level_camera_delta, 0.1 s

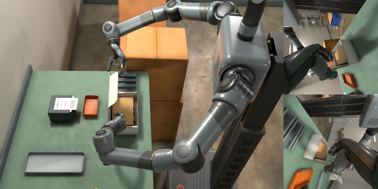R -110 1162 1131, -38 64 -67, 88 2 -48, 45, tips 17 16 124, 26 77 125, 6 78 125, -13 40 67. L -103 1164 801, -41 63 66, -86 -2 -51, 45, tips 17 -16 124, 26 -77 125, 6 -78 125, -15 -78 121. Base. Camera 1332, 2 77 64, 100 -3 0

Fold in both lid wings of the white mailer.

R493512487500500501501t500500500i500500500m500500500r500500499 L492512511500500500501t499500500i500500500m500500500r500500500
